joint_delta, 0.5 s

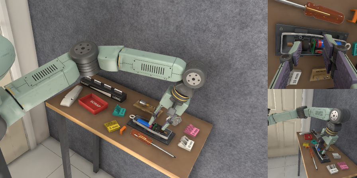R joints 31 109 95 69 72 111 91, 493 -489 868, 8 31 -95, 16 93 32, 39. Torso joints 542. Camera -137 -468 1406, 83 12 -55, 20 -98 9

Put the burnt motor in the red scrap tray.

R541495521453532509629500
